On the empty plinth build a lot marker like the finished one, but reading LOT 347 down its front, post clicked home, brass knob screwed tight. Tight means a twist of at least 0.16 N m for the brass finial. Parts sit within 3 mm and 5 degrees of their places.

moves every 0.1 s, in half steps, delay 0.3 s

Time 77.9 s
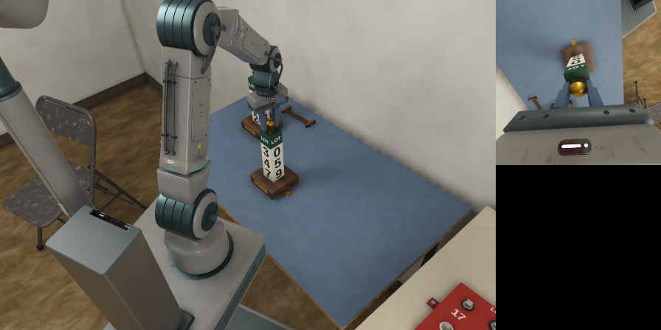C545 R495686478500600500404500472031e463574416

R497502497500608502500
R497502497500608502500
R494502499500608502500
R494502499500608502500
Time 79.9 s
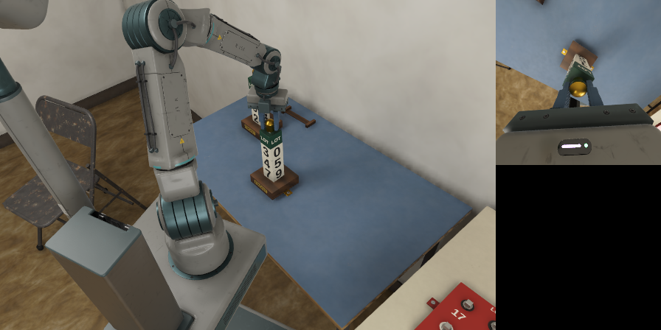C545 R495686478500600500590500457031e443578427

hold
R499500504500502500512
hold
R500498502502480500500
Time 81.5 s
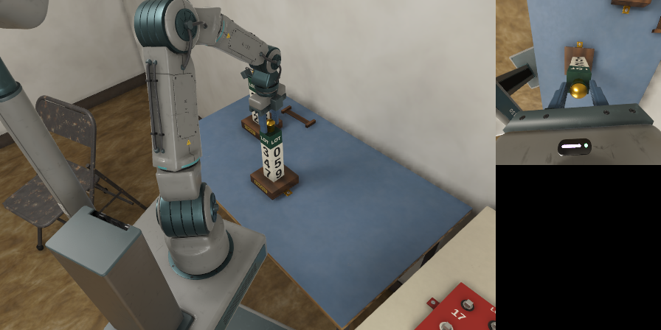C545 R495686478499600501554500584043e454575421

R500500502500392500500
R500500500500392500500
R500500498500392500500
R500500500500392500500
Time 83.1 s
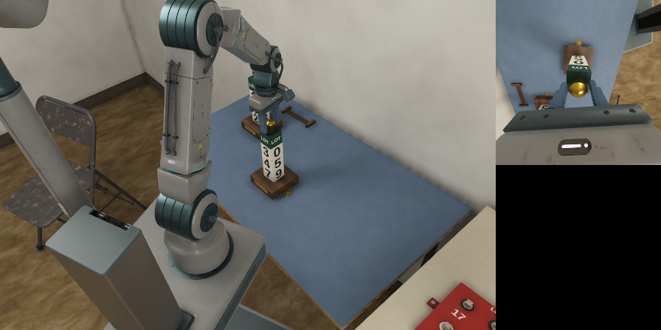C545 R495686478499600500438500422043e465574415

R500502500500546500500
R500502500500578502500
R500502500500598502500
R500502500500606500500
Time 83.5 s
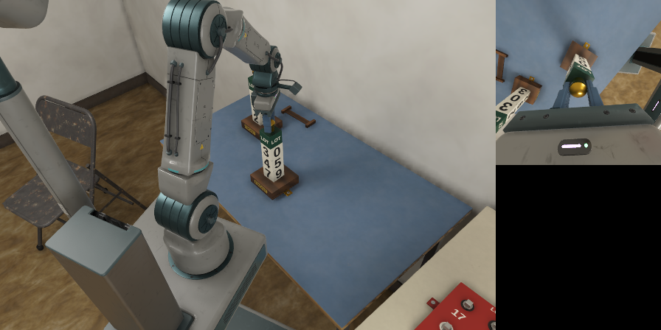C545 R495686478500600500466500406031e467574415

R498502500498608500500
R498502500498608501500
R499502498500608502500
R499502498500608502500
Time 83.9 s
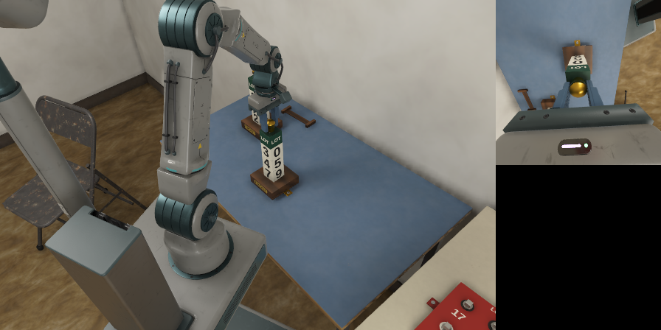C545 R495686478500600501416500445031e464574416

R498502500500608502500
R496502499500608502500
R496502499500608502500
R496502499499608504500
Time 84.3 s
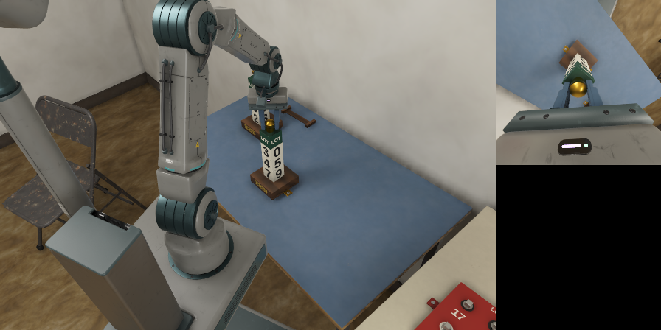C545 R495686478500600500402500521031e462574417

R496502499499608504500
R496502501500608502500
R496502501500606500500
R496502501500606500500
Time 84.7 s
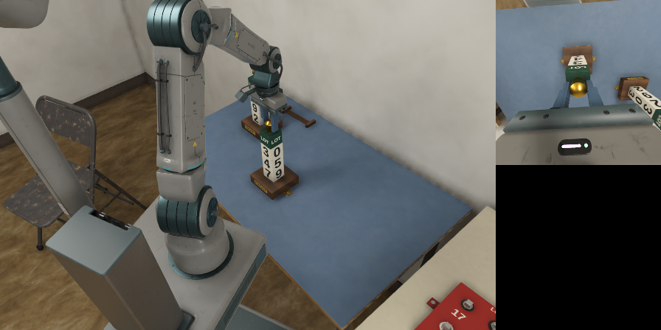C545 R496686478499600500454500589031e458575419

R496502501500608502500
R496502501500608502500e476504514
R496502501500608500500
R495502503500608500500
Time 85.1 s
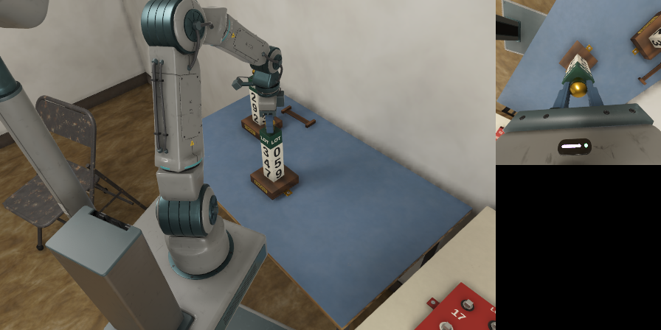C545 R496686478499600500520500598031e456575421

R495502503500608502500
R495502503500606502500
R497502503500606502500
R497502503500608502500
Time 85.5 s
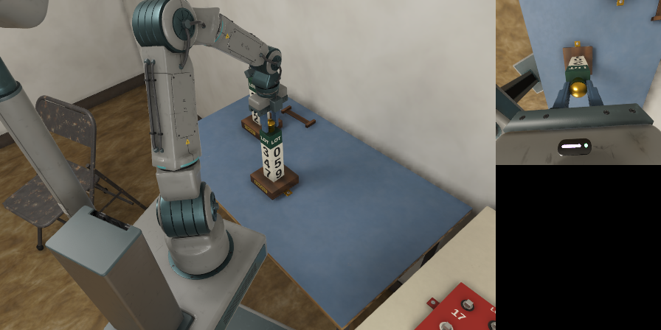C545 R495686478499600501588500547031e450576424

R497502503500602502500
R498502501500574502500
R500502502500542500500
R500502502500518500500
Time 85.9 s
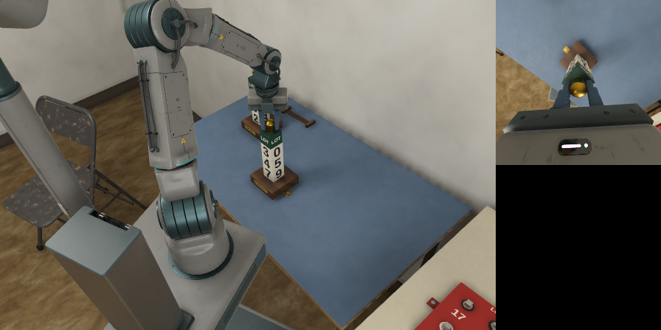C545 R495687478500600501596500472031e444578427

hold
hold
R500500502500502500512
hold
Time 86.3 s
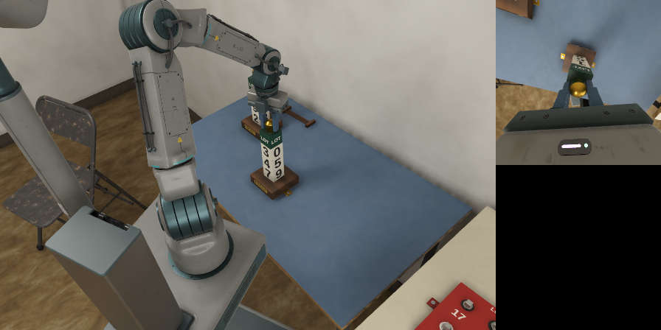C545 R495687478500600501584500446031e443578428

R500500502500480500500
R500498500502452500500
R500498500502422500500
R500500500500402500500
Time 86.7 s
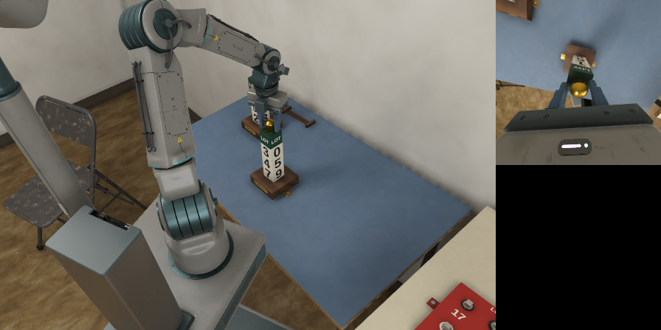C545 R495687478500600500583500445043e442579428

R500500500500394500500
R500500500500392500500
R500500498500392500500
R500500500500392500500
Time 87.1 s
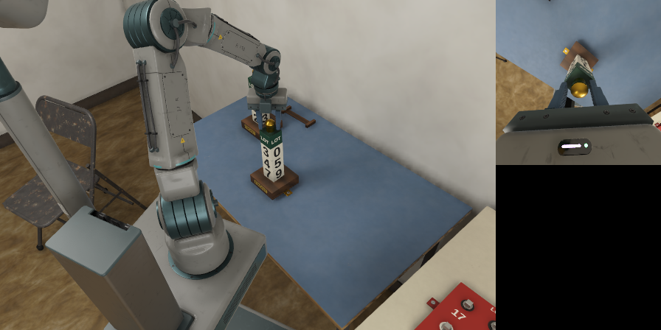C545 R495686478500600501600501493043e447577425

R500500500500392500500
R500500500500392500500
R500500500502392500500
R500500500502392500500
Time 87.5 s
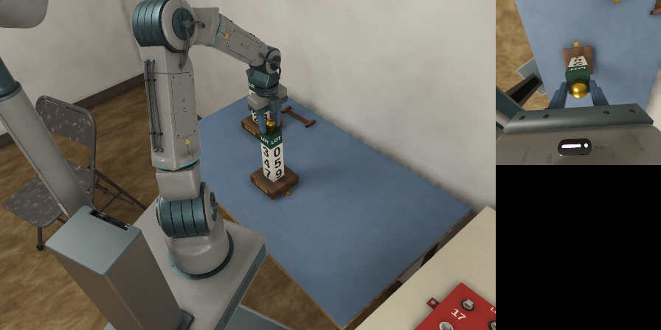C545 R495687478499600501569500572043e453575422

R500500500500394500500
R500500500500394500500
R500500500500392500500
R500500498500392500500
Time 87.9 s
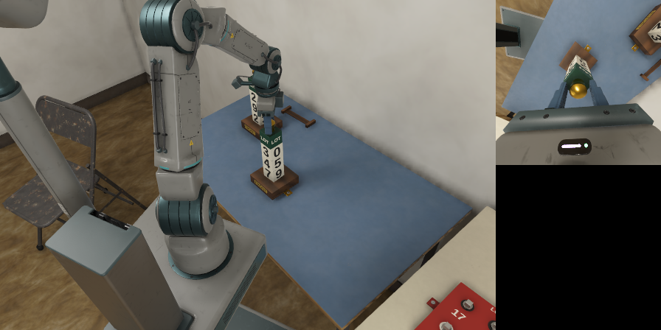C545 R495686478499600501507499600043e456575420

R500500500500392500500
R500500500500392500500
R500498500500392500500
R500498500502392500500
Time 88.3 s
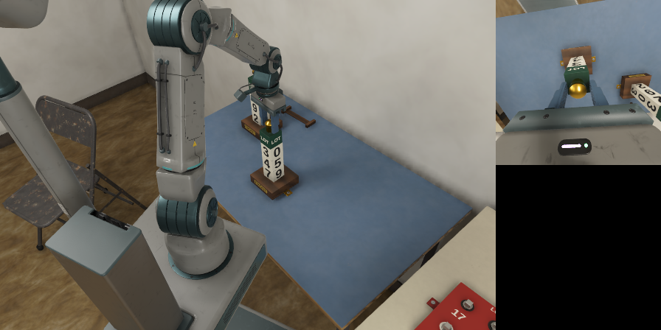C545 R495687478499600500428499569043e460575418

R500500500502392500500
R500502500500392500500e507500496
R500500500500392498500
R500500500500392500500
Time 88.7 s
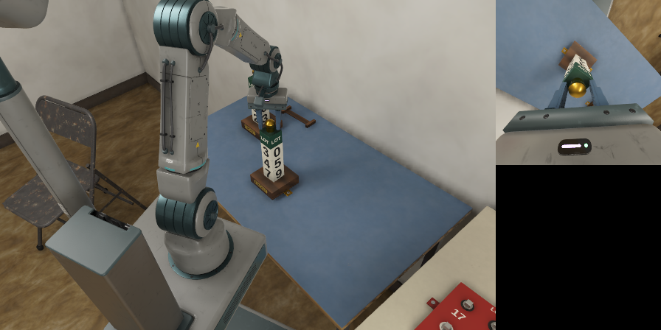C545 R495686478499600500400499498043e464574416

R500500498502394500500
R502500500502398500478
R500500500500424498500
R500500500500458500500
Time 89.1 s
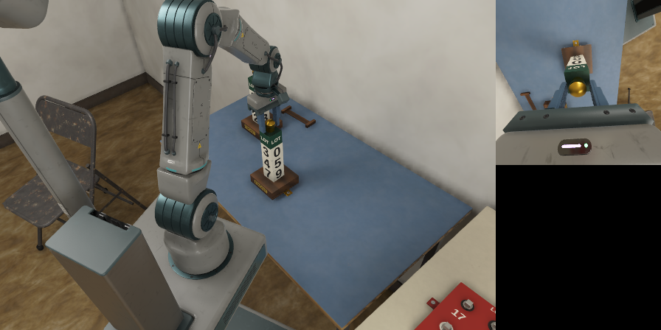C545 R495686478499600500431499428043e466574415

R500500500500506500500
R500500500500546500500
R500502500500578500500
R500502500500596500500
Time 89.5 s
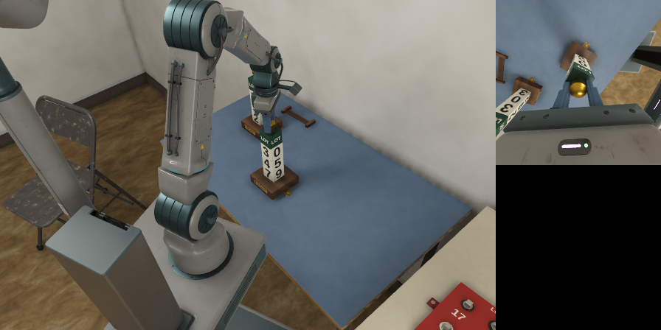C545 R495687478499600500469500405031e467574415

R500502500498606500500
R498502500498608500500
R498502500500608500500
R498502500500608502500
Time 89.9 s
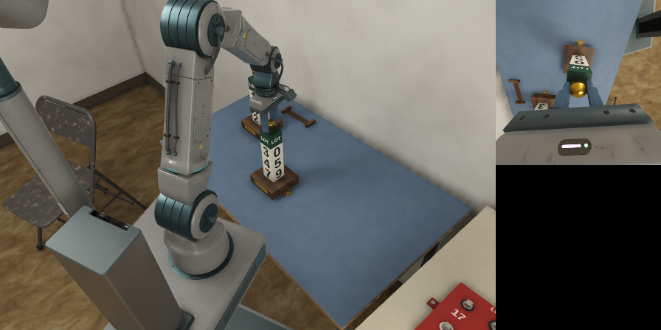C545 R495687478499600500422500438031e465574416

R498502500500608502500
R498502500500606502500
R496502499500606502500
R496502499500608502500
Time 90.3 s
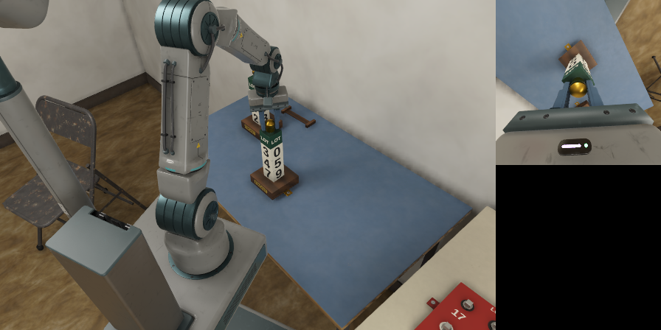C545 R495687478499600500400499502031e463574417

R496502499500608502500
R496502499500608502500
R496502501500608502500
R496502501500608502500e478504513
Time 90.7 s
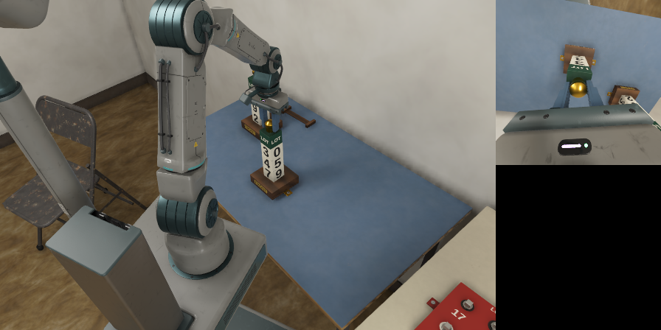C545 R496687478500600500437499578031e459575419

R496502501500608502500
R496502501500606502500
R496502501500606502500
R496500501500608502500
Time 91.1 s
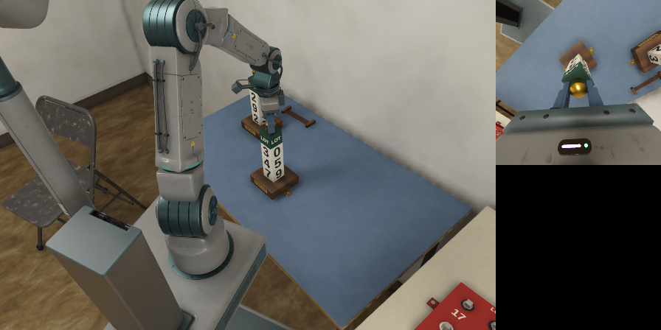C545 R496687478499600500511500599031e455575421

R496500501500608502500
R495500503500608502500
R495500503500608502500
R497500503500608502500
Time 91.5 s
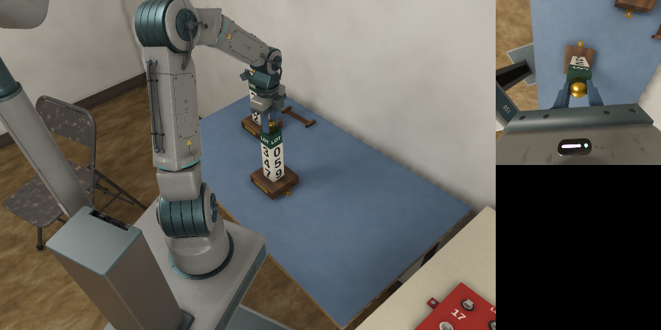C545 R496687478499600501577500563031e451576423

R497500503500608502500
R497500503500602502500
R498500500500576502500
R497502497500546500500
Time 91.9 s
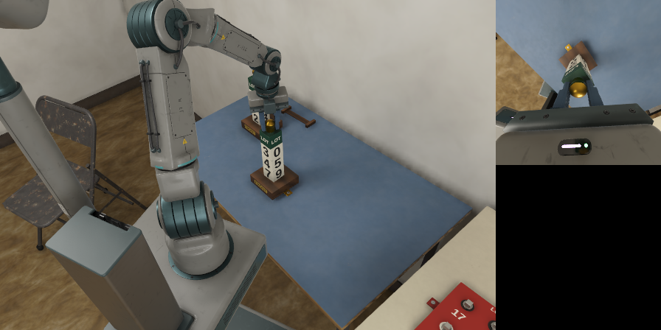C545 R495687478500600501600500491031e446577426

R496502499500522500500
hold
hold
R498502501500500500517
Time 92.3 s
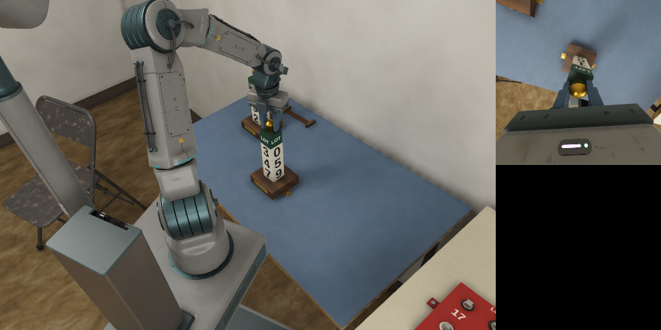C545 R495687478500600501585501448031e443578428

hold
hold
hold
R502496499500502500522
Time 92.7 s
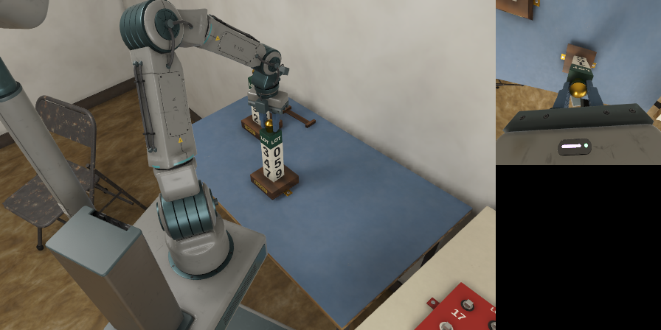C545 R495687478500600501585501447047e443578428

R500476498
R497454495
R492428483e491474448
R485414471e482470433
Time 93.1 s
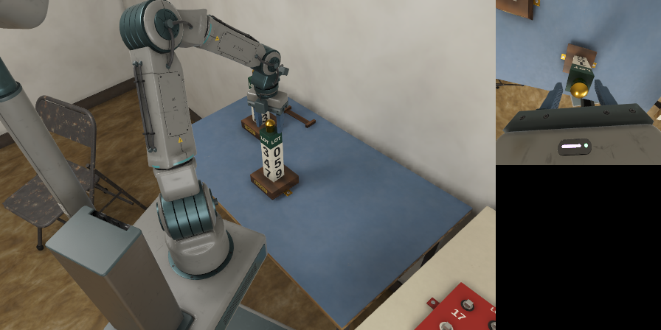C545 R495686478500600501584501446070e443578427

R480420464e481474429
R481438462e491478430
R483448463e497480431
R483456463e490486442
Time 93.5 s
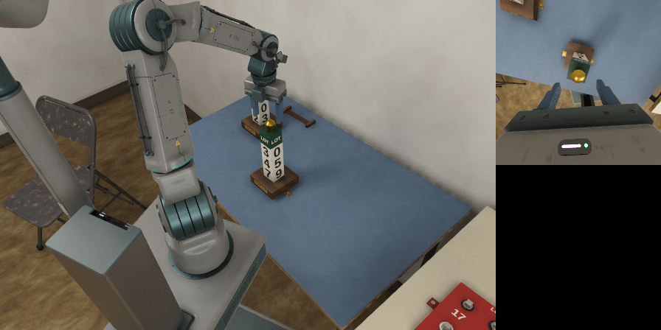C545 R493671474500600501584501446070e440572413

R480466464e478492455
R480476466e469498469
R489486479
R496494491
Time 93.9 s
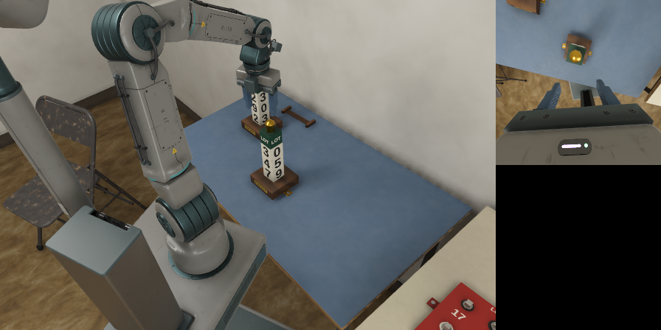C545 R489661466499600501584501446070e438569401

hold
hold
hold
hold
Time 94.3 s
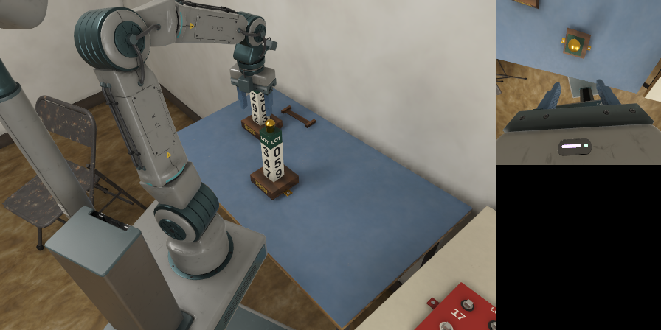C545 R487658462499600501584501446070e435569398

hold
hold
hold
hold
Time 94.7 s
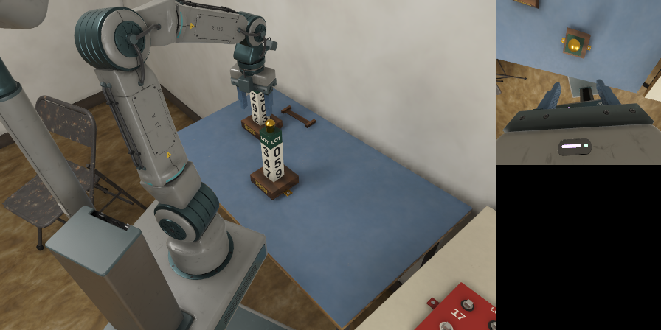C545 R487658462499600501584501446070e435569399

hold
hold
hold
hold
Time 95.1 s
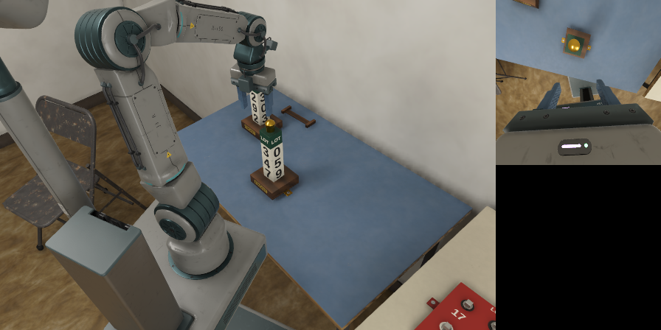C545 R487658462499600501584501446070e435569399

done
